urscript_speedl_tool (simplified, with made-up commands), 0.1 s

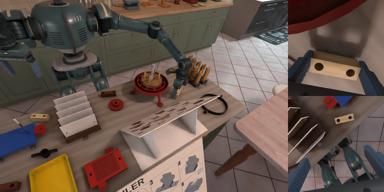R -474 389 489, 0 100 1, -100 0 0, 98. L 253 643 688, -1 100 0, 50 0 87, 79. Base. Camera 677, 4 71 70, 100 -6 0

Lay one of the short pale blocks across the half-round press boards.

right: speedl(in_tool([0.000, 0.000, 0.000, 0.00, 0.00, 0.00]), a=5)
right: rq_move(28)
left: speedl(in_tool([0.033, -0.036, -0.197, 0.00, -0.01, -0.21]), a=5)
left: rq_move(94)
set_base([0.000, 0.000, 0.00])
